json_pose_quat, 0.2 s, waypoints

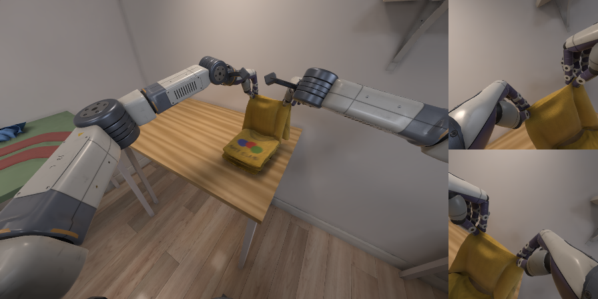R 706 -129 230, 53 7 -85, 83 -23 50, 1, tips 16 41 124, 22 54 127, 5 58 125, -12 49 121, -28 50 109. L 769 -8 232, 33 -41 -85, -74 45 -50, 0, tips 16 -38 124, 22 -53 126, 6 -54 126, -13 -47 122, -28 -49 109. Base. Head 9 40. Camera 134 13 454, 76 12 -64, 16 -99 0
{"right": {"position": [0.706, -0.129, 0.230], "rotation": [0.143, 0.748, 0.603, 0.238], "gripper": 0.001, "thumb": [0.016, 0.041, 0.124], "index": [0.022, 0.054, 0.127], "middle": [0.005, 0.058, 0.125], "ring": [-0.012, 0.049, 0.121], "little": [-0.028, 0.050, 0.109]}, "left": {"position": [0.769, -0.008, 0.232], "rotation": [0.053, -0.450, 0.850, -0.268], "gripper": 0.000, "thumb": [0.016, -0.038, 0.124], "index": [0.022, -0.053, 0.126], "middle": [0.006, -0.054, 0.126], "ring": [-0.013, -0.047, 0.122], "little": [-0.028, -0.049, 0.109]}, "base": [0.000, 0.000, 0.000], "head": [0.160, 0.700]}

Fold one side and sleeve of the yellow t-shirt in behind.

{"right": {"position": [0.684, -0.118, 0.220], "rotation": [0.155, 0.746, 0.600, 0.242], "gripper": 0.000, "thumb": [0.020, 0.078, 0.103], "index": [0.018, 0.028, 0.115], "middle": [0.005, 0.049, 0.121], "ring": [-0.012, 0.049, 0.122], "little": [-0.028, 0.051, 0.109]}, "left": {"position": [0.746, 0.003, 0.222], "rotation": [0.058, -0.449, 0.848, -0.276], "thumb": [0.021, -0.075, 0.104], "index": [0.019, -0.029, 0.115], "middle": [0.005, -0.042, 0.120], "little": [-0.027, -0.049, 0.109]}}
